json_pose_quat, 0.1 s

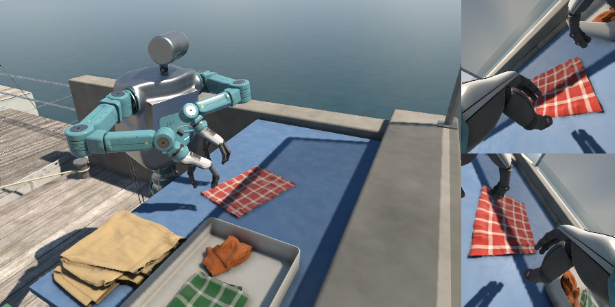R 559 -224 118, 6 4 -100, 76 65 7, 48, tips 15 15 124, 21 78 125, 4 78 125. L 468 -64 118, 7 2 -100, -93 -36 -7, 48, tips 15 -15 124, 21 -78 125, 4 -78 125. Base. Camera 1309 -898 752, -60 66 -46, 75 66 -3
{"right": {"position": [0.559, -0.224, 0.118], "rotation": [0.017, 0.417, 0.908, 0.031], "gripper": 0.048, "thumb": [0.015, 0.015, 0.124], "index": [0.021, 0.078, 0.125], "middle": [0.004, 0.078, 0.125]}, "left": {"position": [0.468, -0.064, 0.118], "rotation": [0.029, -0.823, 0.567, -0.022], "gripper": 0.048, "thumb": [0.015, -0.015, 0.124], "index": [0.021, -0.078, 0.125], "middle": [0.004, -0.078, 0.125]}, "base": [0.000, 0.000, 0.000]}

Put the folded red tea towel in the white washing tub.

{"right": {"position": [0.559, -0.225, 0.118], "middle": [0.004, 0.079, 0.125]}, "left": {"position": [0.468, -0.065, 0.118], "rotation": [0.030, -0.823, 0.567, -0.021], "middle": [0.004, -0.079, 0.125]}, "base": [0.002, -0.040, 0.093]}
